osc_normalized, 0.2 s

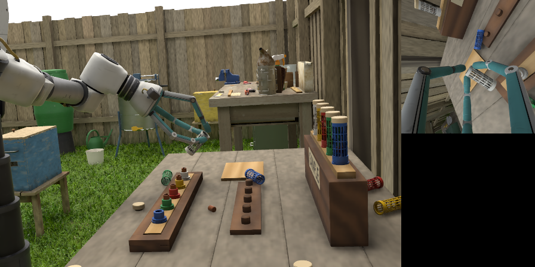R 599 40 931, 74 32 -59, -63 4 -78, 19, tips 0 -12 198, 17 7 199, -16 6 199. Base. Camera 844 -1109 1119, -21 96 -16, 98 20 -7

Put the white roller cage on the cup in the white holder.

[-0.035, -0.120, 0.007, -0.073, -0.320, 0.106, 0.95, 0.000, 0.000, 0.000, 0.000, 0.000, 0.000, 0.000, 0.000, 0.000, 0.000, 0.000, 0.000]
